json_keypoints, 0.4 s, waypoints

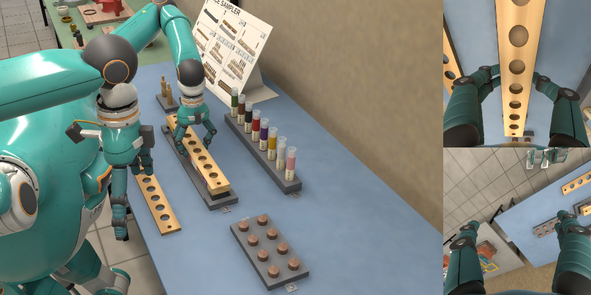R 328 -293 344, 0 0 -100, 0 100 0, 126, tips 0 -75 146, 12 74 147, -12 74 147. L 346 243 56, 0 -1 -100, 89 47 0, 43, tips 0 30 145, 12 -31 146, -12 -31 146. Base. Camera 526 -860 856, -8 81 -58, 100 9 -1
{"right": {"points": [327.7, -293.1, 463.8, 327.8, -366.0, 343.7, 327.8, -219.9, 343.9], "thumb": [0.0, -74.9, 145.6], "index": [11.5, 73.6, 146.7], "middle": [-11.5, 73.6, 146.7]}, "left": {"points": [346.1, 243.5, 175.9, 373.9, 257.3, 55.7, 318.0, 227.9, 56.0], "thumb": [0.0, 29.6, 144.8], "index": [11.5, -30.7, 146.5], "middle": [-11.5, -30.6, 146.5]}, "base": [0.0, 0.0, 0.000]}

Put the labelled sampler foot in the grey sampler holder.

{"right": {"points": [327.1, -293.2, 464.0, 327.1, -366.1, 344.0, 327.2, -220.0, 344.1]}, "left": {"points": [357.7, 248.2, 166.2, 368.2, 255.3, 44.4, 325.5, 232.4, 49.1], "thumb": [0.0, -5.8, 129.1], "index": [11.5, -0.7, 136.5], "middle": [-11.5, -0.5, 136.5]}, "base": [-0.2, 0.3, 0.000]}
